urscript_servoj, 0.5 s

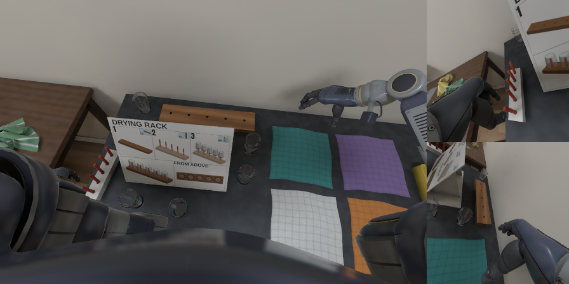R joints 71 61 -82 81 89 -69 -53, 494 -310 252, 0 -1 -100, 57 82 0, 96, tips 15 -12 123, 21 106 124, 4 106 125, -13 107 122, -28 104 102. L joints 87 -4 1 102 34 -83 -66, 199 491 137, 0 -1 -100, -93 -38 1, 15, tips 15 -25 124, 15 -68 126, 6 -43 74, -10 -40 66, -21 -39 59. Torso joints 761. Base. Head 6 64. Camera 94 5 801, 43 4 -90, 10 -99 0
servoj([1.2473, 1.0714, -1.4303, 1.4217, 1.5499, -1.1980, -0.9216]) # right
rq_move(0) # right
set_thumb([0.015, -0.012, 0.123]) # right
set_index([0.021, 0.106, 0.124]) # right
set_middle([0.004, 0.106, 0.125]) # right
set_ring([-0.013, 0.107, 0.122]) # right
set_little([-0.028, 0.104, 0.102]) # right
servoj([1.5233, -0.0665, 0.0173, 1.7772, 0.5869, -1.4472, -1.1460]) # left
rq_move(215) # left
set_thumb([0.015, -0.025, 0.124]) # left
set_index([0.015, -0.068, 0.126]) # left
set_middle([0.006, -0.043, 0.074]) # left
set_ring([-0.010, -0.040, 0.066]) # left
set_little([-0.021, -0.039, 0.059]) # left
set_torso([0.761])
set_base([0.000, 0.000, 0.0000])
set_head([0.1007, 1.1201])

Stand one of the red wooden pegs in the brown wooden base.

servoj([1.5233, -0.0730, 0.0235, 1.7382, 0.6001, -1.4107, -1.1769]) # left
rq_move(214) # left
set_thumb([0.014, -0.025, 0.124]) # left
set_base([0.000, 0.000, 0.0001])
set_head([0.1007, 1.1189])
